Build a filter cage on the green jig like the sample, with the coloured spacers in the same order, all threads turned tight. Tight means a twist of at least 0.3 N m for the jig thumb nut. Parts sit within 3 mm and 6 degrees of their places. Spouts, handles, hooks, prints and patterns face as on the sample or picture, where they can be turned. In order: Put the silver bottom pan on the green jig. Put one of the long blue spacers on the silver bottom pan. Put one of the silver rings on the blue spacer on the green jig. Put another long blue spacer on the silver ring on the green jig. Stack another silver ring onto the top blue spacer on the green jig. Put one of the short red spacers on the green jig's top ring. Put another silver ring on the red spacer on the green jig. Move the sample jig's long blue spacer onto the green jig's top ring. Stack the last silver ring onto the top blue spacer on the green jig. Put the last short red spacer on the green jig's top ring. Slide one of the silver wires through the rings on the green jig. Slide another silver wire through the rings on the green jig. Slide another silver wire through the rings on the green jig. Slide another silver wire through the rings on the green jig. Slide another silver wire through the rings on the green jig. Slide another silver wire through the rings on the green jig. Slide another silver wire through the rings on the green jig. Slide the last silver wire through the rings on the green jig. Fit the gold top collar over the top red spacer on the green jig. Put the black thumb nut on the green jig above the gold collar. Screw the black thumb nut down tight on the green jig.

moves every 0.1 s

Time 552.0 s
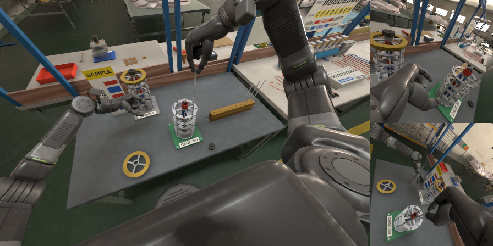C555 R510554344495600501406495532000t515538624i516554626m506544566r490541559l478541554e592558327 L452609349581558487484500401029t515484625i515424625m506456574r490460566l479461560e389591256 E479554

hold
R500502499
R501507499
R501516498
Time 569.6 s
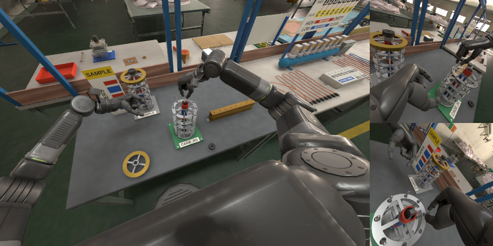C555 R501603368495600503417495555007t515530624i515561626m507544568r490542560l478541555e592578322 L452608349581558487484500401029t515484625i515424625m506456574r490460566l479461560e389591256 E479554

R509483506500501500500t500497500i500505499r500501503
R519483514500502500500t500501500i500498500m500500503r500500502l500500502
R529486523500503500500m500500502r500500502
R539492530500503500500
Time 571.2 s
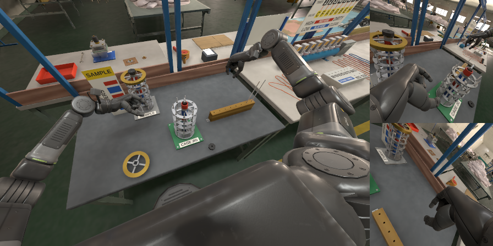C555 R568598404496600503428495569012t515528624i515566625m507543574r490540566l479539560e607567314 L452609349581558487484500401029t515484625i515424625m506456574r490460566l479461560e389591256 E479554

R560501493500504500500
R560501493500504499500
R559501493500504500500
R554501494500503500500
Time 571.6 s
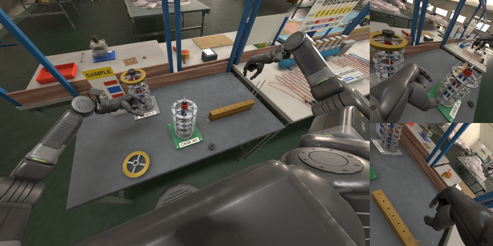C555 R592600401496600504432495573012t515528624i515566625m507543574r490540566l479539560e613564308 L452609349581558487485500401029t515484625i515424625m506456574r490460566l479461560e389591256 E479554

R547501494500503500500
R534500495
R521499496500502499500
R509498498
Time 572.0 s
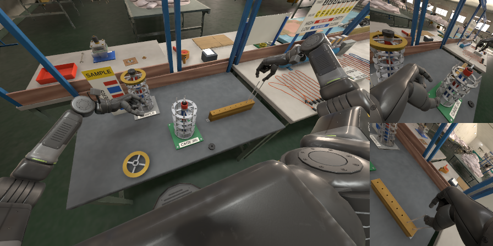C555 R607600400496600504434494575012t515528624i515566625m507543574r490540566l479539560e614563307 L452609349581558487484500401029t515484625i515424625m506456574r490460566l479461560e389591256 E479554

hold
hold
hold
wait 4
R498506501t499505500i500496500
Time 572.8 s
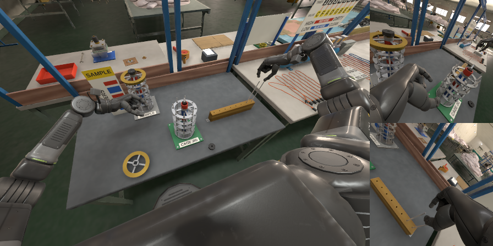C555 R608600400497600504434495575012t515528624i515566625m507543574r490540566l479539560e614562307 L452609349581558487484500401029t515484625i515424625m506456574r490460566l479461560e389591256 E479554

R497513502
R497517501t500505500
R499515500t500504500i500496500
R500511499t500504500i500496500e500501500
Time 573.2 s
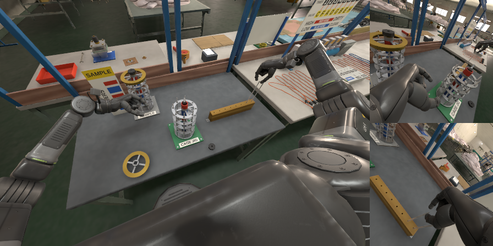C555 R607606401497600504434495575004t515533624i515562625m507543574r490540566l479539560e613565307 L452609349581558487485500401029t515484625i515424625m506456574r490460566l479461560e389591256 E479554

R500507498t500504500i500496500
Rt500504500i500496500
Rt500504500i500496500
R499498499t500504500i500496500
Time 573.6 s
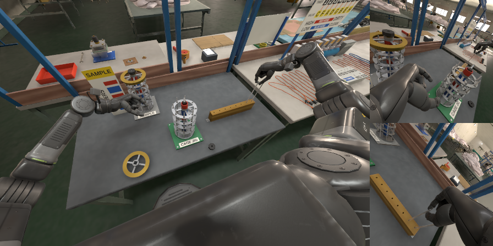C555 R607608401497600504434495575000t515538624i516557625m507543574r490540566l479539560e613564307 L452609349581558487484500401029t515484625i515424625m506456574r490460566l479461560e389591256 E479554

Rt500505500i501495500
Ri501495500
Rt500503499i500497499
Rt501504498i501496498m500500498r500501498l500500498
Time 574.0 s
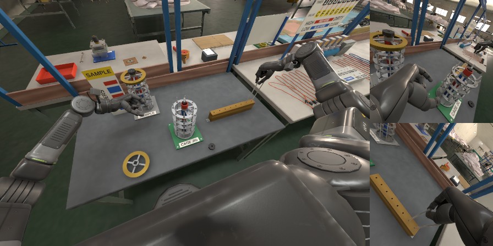C555 R607608401497600504434495575000t515540625i516554626m507543574r490540566l479539560e613564307 L452609349581558487485500401029t515484625i515424625m506456574r490460566l479461560e389591256 E479554

Rt501505498i501495498m500500497r500500497
Rt501509498i501497499m500500497l500500497
Rt500508499i500496499m500500497r500500497
Rm500500497l501501498
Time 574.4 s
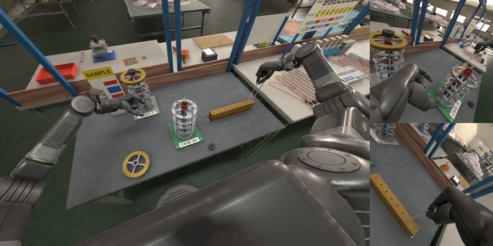C555 R607608401497600504434495575000t514542625i517550625m507544571r490540563l478540557e613564307 L452609349581558487484500401029t515484625i515424625m506456574r490460566l479461560e389591256 E479554

Ri500495498r500501498
Rt502507498i501494498r500501498
Rl500500499
Ri501494498
Rt502502499i500498499m500500501r500500501l500499501
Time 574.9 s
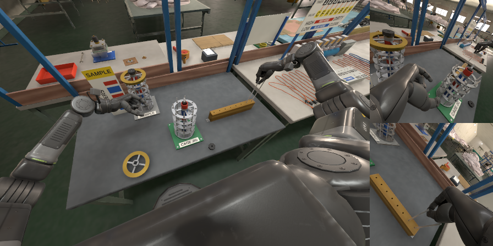C555 R607608401497600504434495575000t513543625i516552626m507544568r490541561l479540555e613564307 L452609349581558487485500401029t515484625i515424625m506456574r490460566l479461560e389591256 E479554

Rt502493500i499505500m500500504r500500502l500500502
Rt502487500i499512500m499500506r500500504l500500502
Rt502486500i499512500l500500502
Rt501490500i499508500
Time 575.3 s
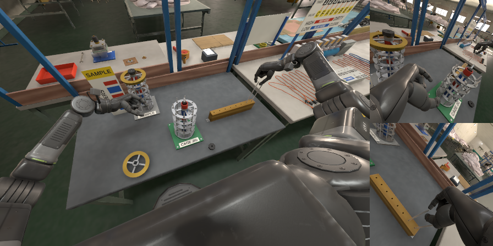C555 R607608401497600504434495575006t515532625i516562625m506544574r490541564l478540558e613564307 L452609349581558487484500401029t515484625i515424625m506456574r490460566l479461560e389591256 E479554

Rt500496500r500500502l500500501
Rl500500501
Rr500499501
Rt500501500
Rl501499501
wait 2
R497498497t500506500i501495500
